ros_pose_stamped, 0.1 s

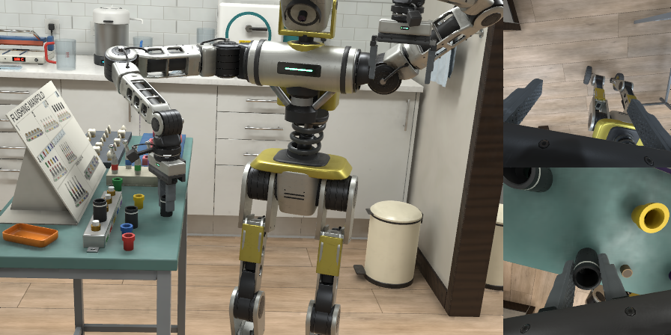R 405 -254 30, 0 0 -100, -66 -75 0, 29. L 338 272 389, 0 0 -100, 0 -100 0, 110. Base. Camera 1832 334 626, -92 -24 -30, -27 96 5
right_pose: {position: {x: 0.4050, y: -0.2541, z: 0.0298}, orientation: {x: -0.936, y: 0.353, z: 0.001, w: 0.000}}
right_gripper: {position: 0.0291}
left_pose: {position: {x: 0.3376, y: 0.2722, z: 0.3894}, orientation: {x: 1.000, y: 0.001, z: 0.000, w: 0.000}}
left_gripper: {position: 0.1100}
base: {forward: 0.0000, left: 0.0000, turn_left: 0.000}

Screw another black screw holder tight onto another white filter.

right_pose: {position: {x: 0.4085, y: -0.2617, z: 0.0456}, orientation: {x: -0.968, y: 0.249, z: 0.000, w: 0.000}}
right_gripper: {position: 0.0000}
base: {forward: -0.0001, left: 0.0000, turn_left: 0.000}
